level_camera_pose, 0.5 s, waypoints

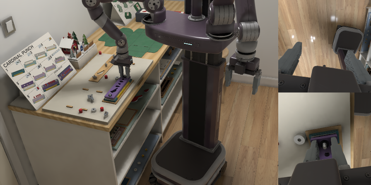R -155 984 1628, 0 100 0, 93 0 -37, 28. L 334 708 1037, 0 100 0, -80 0 60, 94. Base. Camera 1048, -4 56 83, 100 7 0
R461746657500600500593500463028 L584677509500600500420500560094 B500500500

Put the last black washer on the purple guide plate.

R460740658500600500596500472034 L583677509500600500420500560094
